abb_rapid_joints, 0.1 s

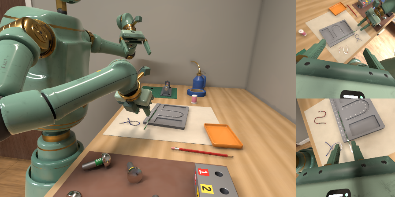R joints 32 61 -27 126 -118 77 -45, 435 -193 67, 24 63 -74, 93 -38 -2, 34. L joints 76 46 -39 141 113 -99 -119, 395 87 260, 37 -63 -68, -84 -53 3, 110. Torso joints 279. Camera 468 -816 309, -2 96 -29, 100 3 2
T_ROB_R: MoveAbsJ [31.8,60.7,-26.9,126.1,-117.9,76.9,-45.0], vmax, fine, tool0;
T_ROB_R: g_MoveTo 33.7;
T_ROB_L: MoveAbsJ [76.5,46.2,-38.5,141.3,113.4,-98.8,-119.5], vmax, fine, tool0;
T_ROB_L: g_MoveTo 110.0;
Set_torso [278.5];

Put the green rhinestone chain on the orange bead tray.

T_ROB_R: MoveAbsJ [32.3,56.9,-30.2,121.7,-116.9,75.2,-52.4], vmax, fine, tool0;
T_ROB_L: MoveAbsJ [76.4,46.2,-38.5,141.3,113.3,-98.7,-119.6], vmax, fine, tool0;
